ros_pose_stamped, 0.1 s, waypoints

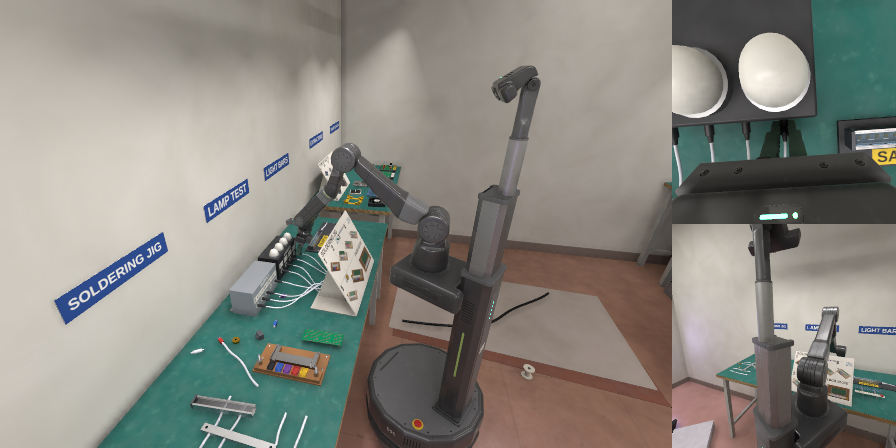R 661 204 828, 24 14 -96, 50 -87 0, 11. Base. Camera -454 1100 1666, 62 -65 -43, -73 -69 -1
pose: {position: {x: 0.6606, y: 0.2036, z: 0.8281}, orientation: {x: -0.956, y: -0.256, z: -0.136, w: 0.035}}
gripper: {position: 0.0106}
base: {forward: 0.0000, left: 0.0000, turn_left: 0.000}

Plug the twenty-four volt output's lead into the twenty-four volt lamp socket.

pose: {position: {x: 0.6711, y: 0.2087, z: 0.8294}, orientation: {x: -0.956, y: -0.255, z: -0.137, w: 0.039}}
gripper: {position: 0.0005}
base: {forward: 0.0002, left: -0.0004, turn_left: 0.000}
